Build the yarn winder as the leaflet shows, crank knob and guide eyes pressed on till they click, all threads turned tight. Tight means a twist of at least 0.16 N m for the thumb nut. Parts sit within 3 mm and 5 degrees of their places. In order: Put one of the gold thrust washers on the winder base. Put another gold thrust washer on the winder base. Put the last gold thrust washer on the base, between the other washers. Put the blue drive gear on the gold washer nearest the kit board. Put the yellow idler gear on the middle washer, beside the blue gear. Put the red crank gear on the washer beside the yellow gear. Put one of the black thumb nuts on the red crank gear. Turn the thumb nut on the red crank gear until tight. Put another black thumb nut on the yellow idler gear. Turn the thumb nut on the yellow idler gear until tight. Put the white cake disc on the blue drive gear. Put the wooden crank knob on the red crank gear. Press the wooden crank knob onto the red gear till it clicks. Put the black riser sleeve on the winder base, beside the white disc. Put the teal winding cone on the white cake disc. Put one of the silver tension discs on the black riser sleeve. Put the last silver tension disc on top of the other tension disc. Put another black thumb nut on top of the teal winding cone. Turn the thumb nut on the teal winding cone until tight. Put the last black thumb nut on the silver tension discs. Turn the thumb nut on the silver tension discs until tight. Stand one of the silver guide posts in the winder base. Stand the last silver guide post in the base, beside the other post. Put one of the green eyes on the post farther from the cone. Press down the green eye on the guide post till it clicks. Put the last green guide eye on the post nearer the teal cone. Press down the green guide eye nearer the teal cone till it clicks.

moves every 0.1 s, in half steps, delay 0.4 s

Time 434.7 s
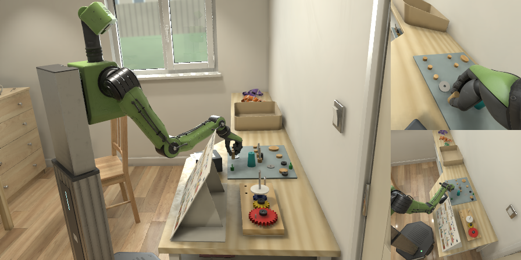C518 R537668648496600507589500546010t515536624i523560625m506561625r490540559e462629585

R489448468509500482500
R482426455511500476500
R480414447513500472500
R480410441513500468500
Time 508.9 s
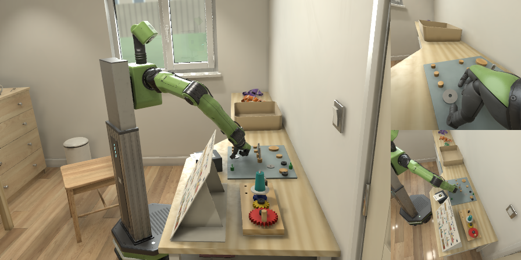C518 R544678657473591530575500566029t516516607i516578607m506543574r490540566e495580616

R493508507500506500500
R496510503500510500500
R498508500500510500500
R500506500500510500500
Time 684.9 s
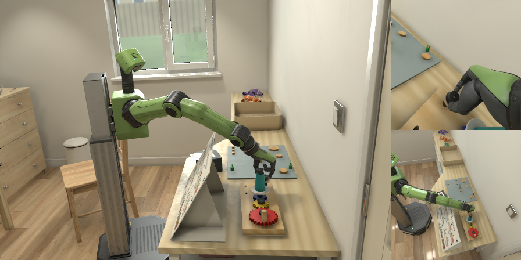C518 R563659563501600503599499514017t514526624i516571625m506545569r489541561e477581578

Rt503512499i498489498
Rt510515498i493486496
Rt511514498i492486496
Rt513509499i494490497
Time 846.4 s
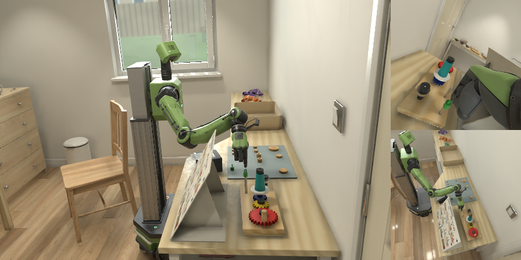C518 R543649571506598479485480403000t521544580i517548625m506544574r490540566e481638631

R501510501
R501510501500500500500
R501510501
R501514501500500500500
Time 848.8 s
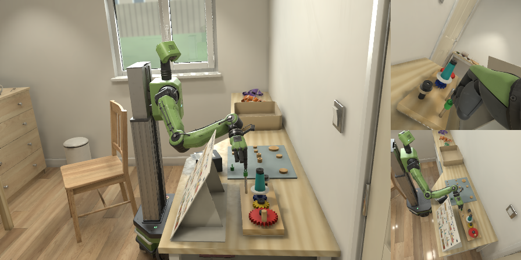C518 R544652571509594466495466406000t521544580i518545624m506544574r490540566e473642630

hold
Ri499502501
hold
Ri499503501
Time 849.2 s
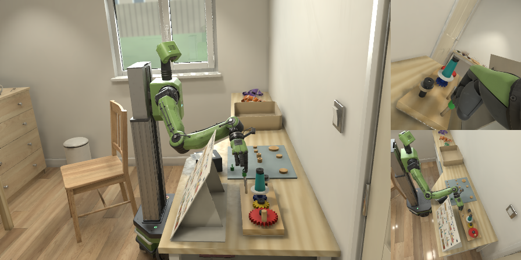C518 R544655570508594467495467406000t521544580i518545623m506544574r490540566e473642630

R501500496i499503501
R501500490i499504501
R501494490
R501488493
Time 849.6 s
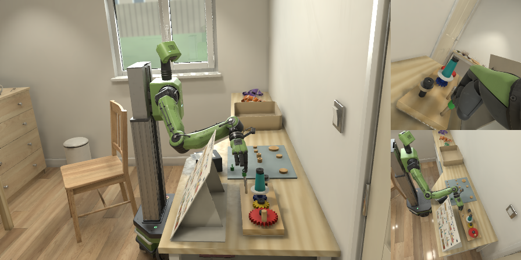C518 R543655570508594467495467406000t521544580i518546624m506544574r490540566e473642630

R501480499
R500476500i500502501
R499472504
R497472509i500501500
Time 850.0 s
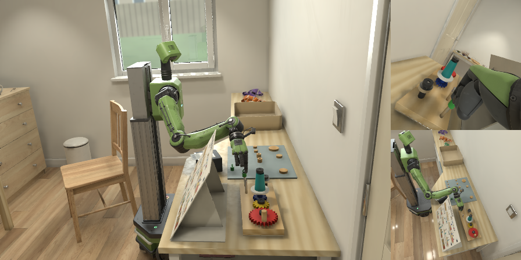C518 R544655569508594467495467406000t521544580i517547624m506544574r490540566e473642630

R499472513
R499474513
R497482509
hold
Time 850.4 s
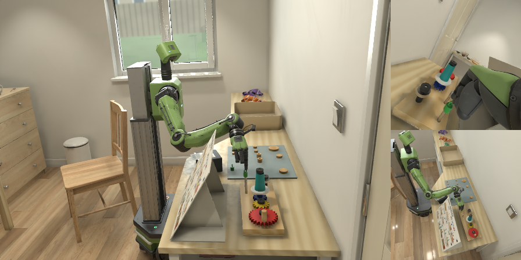C518 R544650569508594467495467406000t521544580i517549625m506544574r490540566e474640629

hold
hold
hold
hold
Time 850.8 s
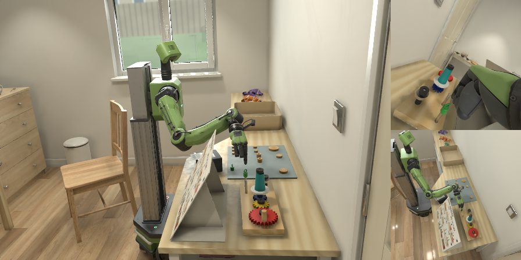C518 R543645571508594467495467406000t521544580i517548624m506544574r490540566e475639629

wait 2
R500510500500500500500
R500522500
R500526500
R500520500
R500514500
R500512500
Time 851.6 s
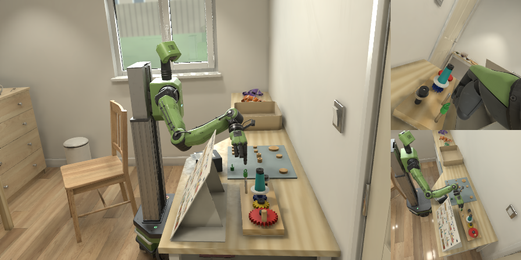C518 R543647571508594467495467406000t521544580i517548624m506544574r490540566e475640629

R500512500
R500510500
R500510503i499503501
R500512503
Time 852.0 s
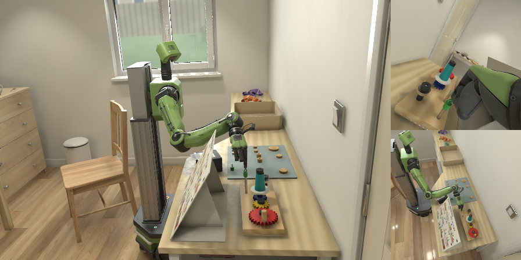C518 R543651571508594466495467406000t521544580i517548624m506544574r490540566e474641629

R501514501
R501516499
R501516499
hold
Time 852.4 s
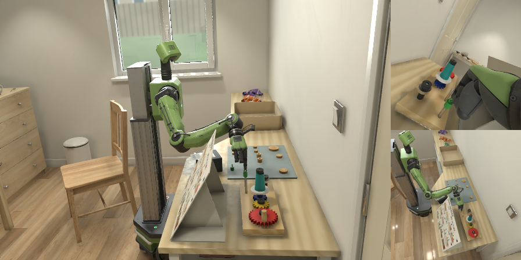C518 R543652571508594466495467406000t521544580i517550625m506544574r490540566e473641630

Ri500499500
R500516497i500498500
hold
Ri501495498
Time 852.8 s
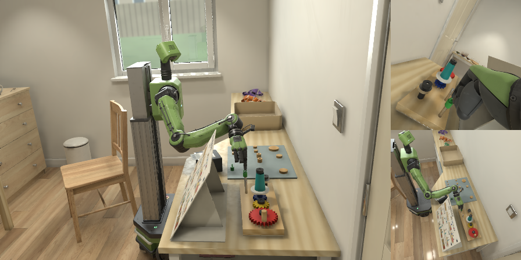C518 R543652571508594466495466406000t521544580i517552625m506544574r490540566e473642630

Ri501494498
Ri501496499
Ri500501500
Ri500501500
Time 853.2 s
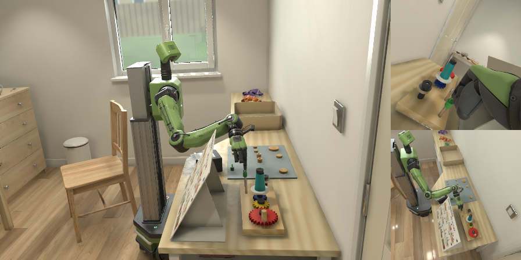C518 R543652571508594466495466406000t521544580i517551625m506544574r490540566e473642630

R500500500
R501504499
R501508496
R500506497
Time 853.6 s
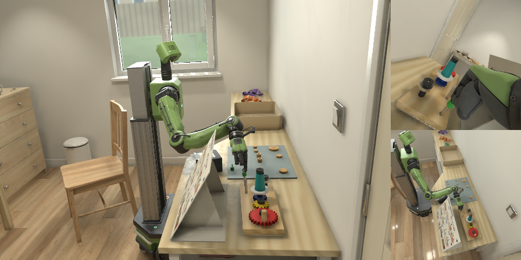C518 R543654571508594467495467406000t521544580i518546624m506544574r490540566e473642630

hold
hold
hold
R503500494500498500500i499503501
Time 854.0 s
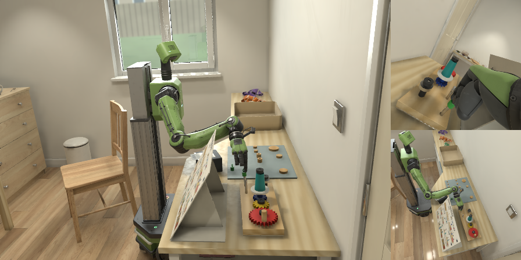C518 R543655570508594467495467406000t521544580i518545624m506544574r490540566e473642630

R503498491
R503494491
R500488494i499504501
R500480497i499503501
R500476500i500502501
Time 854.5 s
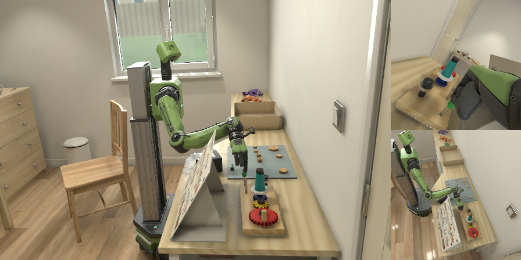C518 R544655569508594467496467406000t521544580i517546624m506544574r490540566e473642630

R499474504500500500500i500501500
R499472507
R496470510500502500500
R498472511
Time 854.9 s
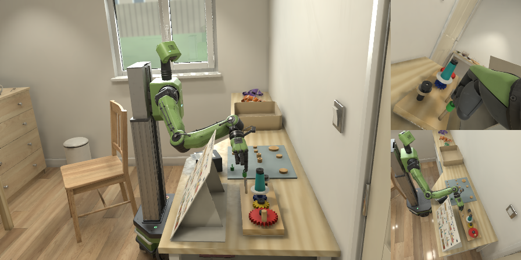C518 R544652568508594467496467406000t521544580i517548625m506544574r490540566e474641630

R497482509
hold
hold
R500500500
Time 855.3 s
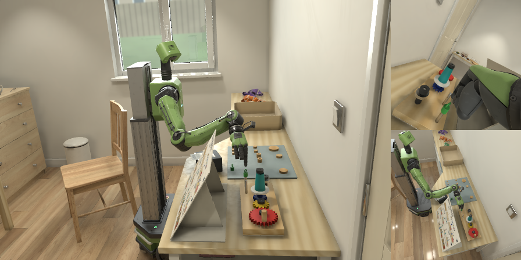C518 R543647570508594467495467406000t521544580i517548624m506544574r490540566e475640629

R500502500
R500510500
R500522500
R500524500
R500520500
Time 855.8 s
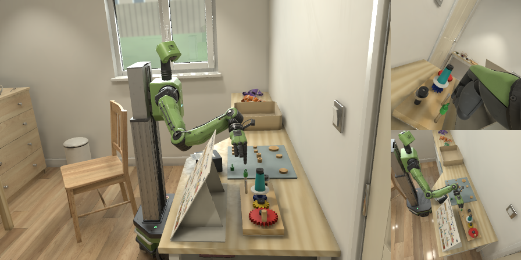C518 R543645571508594467495467406000t521544580i517548624m506544574r490540566e475639629

R501516501
R501512501
R500510500
R500510500
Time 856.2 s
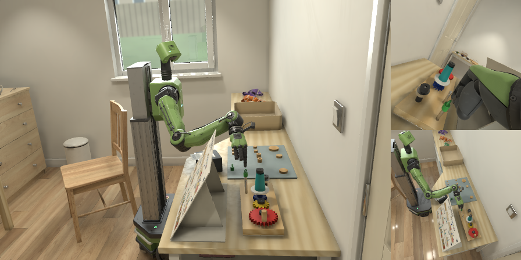C518 R543650570507594467495467406000t521544580i517548624m506544574r490540566e474640629

R501510501i499503501
R501512501
R501514501
R500516500i500501501
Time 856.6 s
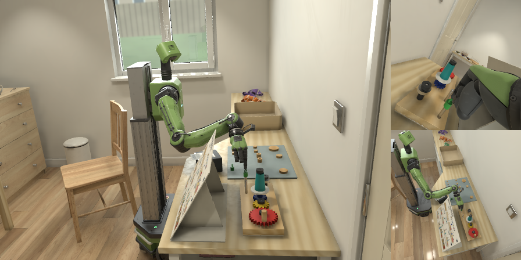C518 R543651570508594467495467406000t521544580i517548624m506544574r490540566e474641630

R500516500
R501516499i500498499
Ri501494498
Ri501495498
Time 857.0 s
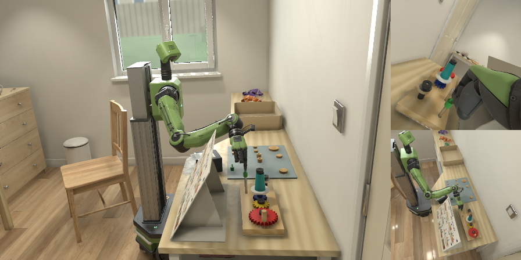C518 R543652571508594466495467406000t521544580i517552626m506544574r490540566e473642630

Ri500501500
Ri500501501
hold
Ri500502501
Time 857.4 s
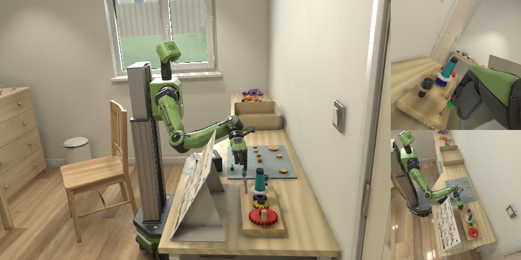C518 R543654571508594467495467406000t521544580i518546624m506544574r490540566e473642630

R500496500
R499492501
R499486501
R500482500
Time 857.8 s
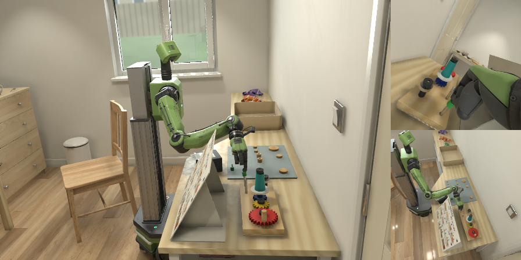C518 R543654571508594467495467406000t521544580i518546624m506544574r490540566e473642630

R500478500
R500478500
R500476500
R500472500
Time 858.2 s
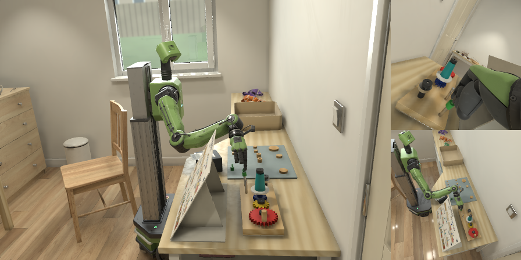C518 R543652571508594467495467406000t521544580i518548625m506544574r490540566e473642630

R500476500
hold
hold
hold
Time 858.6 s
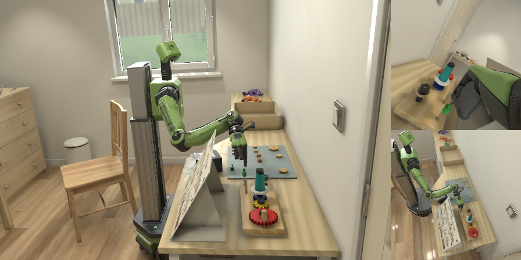C518 R543647571508594467495467406000t521544580i518548625m506544574r490540566e475640629

R497510503
R495520506500502500500
R495522506
R495520506500502500500
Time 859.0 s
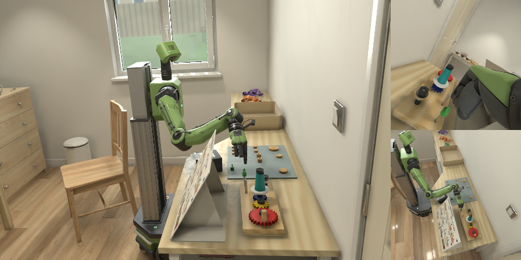C518 R543645571508594467495467406000t521544580i518548625m506544574r490540566e475639629

R497514506
R499512504
R500510500
R500510500
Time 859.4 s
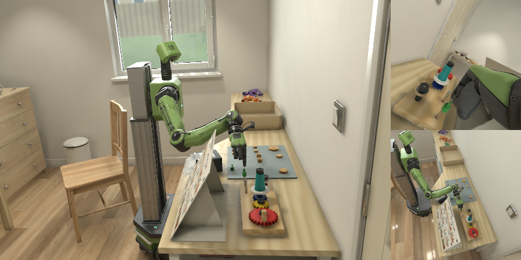C518 R542649572507594466493467406000t521544580i518548625m506544574r490540566e473641629

R503506497
R504504496500498500500
R505504494i499500500
R505504494500498500500
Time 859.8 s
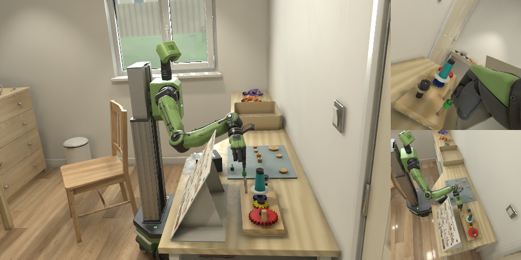C518 R542651572507594466493467406000t521544580i518548625m506544574r490540566e473641629

R504508496
R503510500
R501514501
R501516501
